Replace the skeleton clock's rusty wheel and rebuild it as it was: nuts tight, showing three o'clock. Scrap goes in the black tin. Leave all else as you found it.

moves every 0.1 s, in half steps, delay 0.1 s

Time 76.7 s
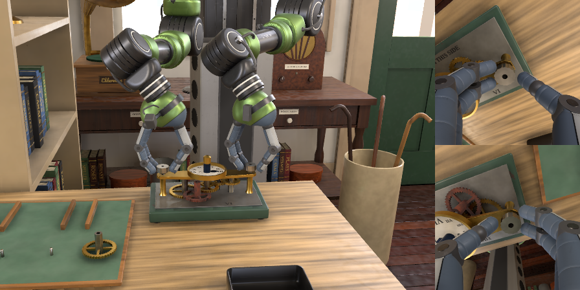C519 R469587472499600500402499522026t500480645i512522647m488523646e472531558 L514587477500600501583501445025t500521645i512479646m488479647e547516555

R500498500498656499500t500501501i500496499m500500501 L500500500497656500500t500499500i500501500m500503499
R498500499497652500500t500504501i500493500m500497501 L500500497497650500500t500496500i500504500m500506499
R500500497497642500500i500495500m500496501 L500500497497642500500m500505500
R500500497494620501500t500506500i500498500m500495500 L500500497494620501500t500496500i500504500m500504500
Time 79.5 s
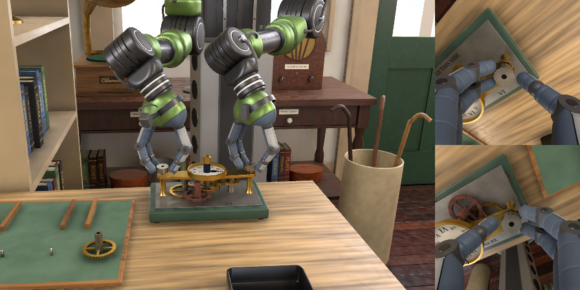C519 R469587471499600500407499536026t500480646i512523647m488522647e473530561 L514587477499600501574501433025t500520645i512478647m488478647e549518557

R499500502498652499500t500505500i500494500m500499500 L499500502496652499500t500496500i500507499m500507499
R499500502497646500500 L500500500497644500500i500506499
R498500499496632499500t500505500i500494500 L498500499496632499500i500505500m500507499
R500498497494592501500t500501499i500498499m500498499 L500500497494592501500t500501500i500505500m500501500
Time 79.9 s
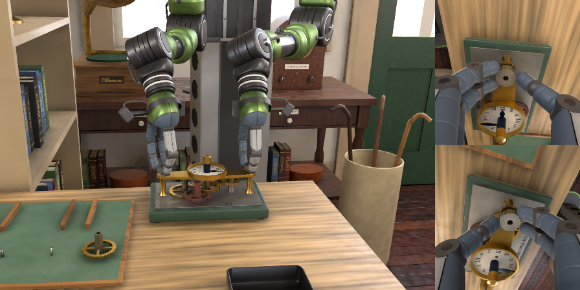C519 R468587472500600502463498593021t500483646i512519647m488522647e475530572 L513587477500600501501501400019t500518645i512482646m488483647e557524567

R501500498496546499500t500504498i500496498m500496499 L501500498496546502500t500498499i500501499m500502499
R503500500497482500500t500507497i500494497m500494498 L503500500499482502500t500495498i500504498m500505498
R503502502500428500500i500493498 L504500501502430501500t500492497i500507497m500508497
R503502502502388501500t500504498i500494498m500498499 L504502501502388501500
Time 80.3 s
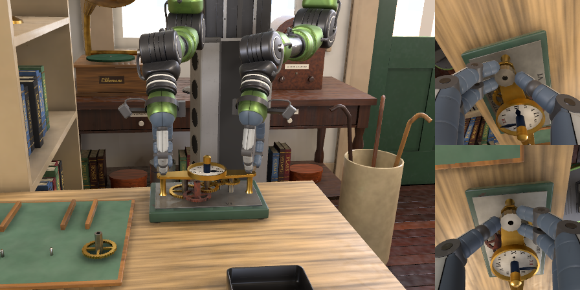C519 R468586472500600500485500599017t500484645i512519647m488519646e474529575 L513586477500600500479500402017t500517645i512483646m488482647e561525569

R504500501500364500500 L504500501500362500500t500495499i500505499
R504498501498350499500t500506498i500494498 L504500501498350499500t500496499i500503499m500506498
R504496501497344498500i500493498m500497499 L503498502498344499500
R505494503497342498500t500507498i500492498m500496499 L503496502498344499500t500495498i500504499
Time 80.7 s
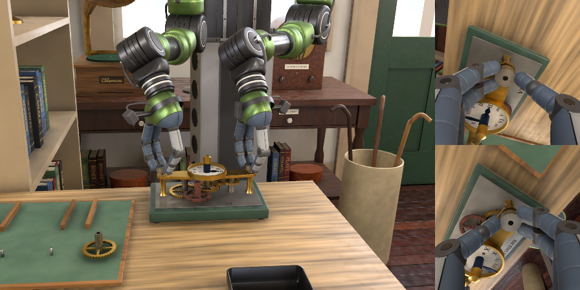C519 R468587472499600501423499564017t500485644i512519647m488518645e474530569 L514587477499600501549501413017t500517645i512483646m488483647e555522564

R503494502498344499500 L503494502498344499500t500494498m500507498
R503494502500372497500 L505494503500374497500t500493498i500505499
R502496501501418498500 L503496502500418497500i500506498
R502496501 L503498502
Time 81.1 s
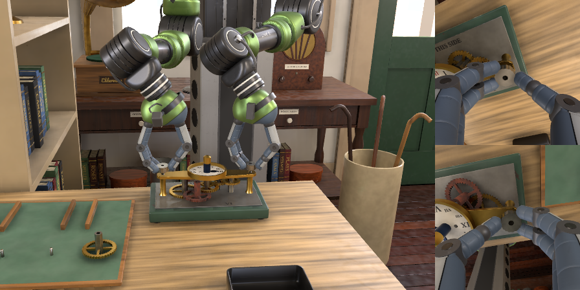C519 R469586472500600499400500490017t500485645i512519647m488519645e472530556 L514586477499600499596500473016t500516645i512483647m488483647e546515553

hold
hold
Lt500495498i500505498
R503498500499502502500 L502496501t500496499i500504499m500506498
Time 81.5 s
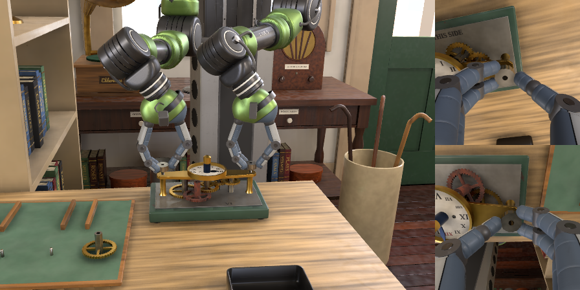C519 R469586472501600500402501480017t500485645i512519647m488519646e471530553 L514586477500600499599500484016t500516645i512483646m488483647e545512550

R502486501499510502500 L503478502
R502474497499518502500 L514460505500502500500
R504470483500524500500 L546462518500508500500
R507474463502524501500t500504499m500497500 L580478533500512500500
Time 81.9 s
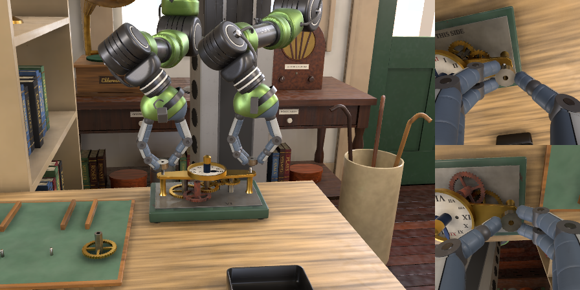C519 R469583472500600499401500485017t500485645i512519647m488518646e471530554 L515582477500600499599500483017t500517645i512483646m488483647e545513551

R513484430500520500500t500503500i500493498m500498500 L605502543500516500500
R517492401t500503499 L609524544500516500500t500494498
R521504382t500504498 L590558535500514500500t500493497
R521516377t500505498 L566588525500510500500i500505498m500507498
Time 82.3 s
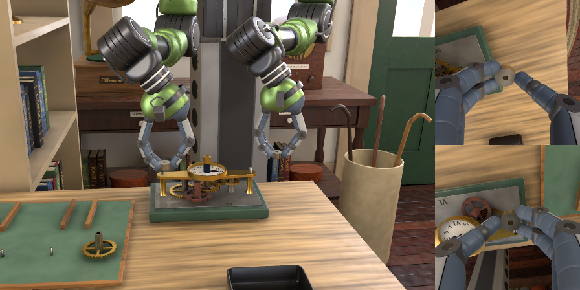C519 R471581461500600500400500495017t500484645i512518647m488518646e470530547 L530582483500600499597500475017t500517645i512483646m488483647e555521561

R517548394500496500500t500506498i500493497m500497499 L537610514
R514578419500490500500t500507498 L517612507500504500500
R509604453499484502500i500492497m500496499 L505596506
R505610479497482500500 L501572506
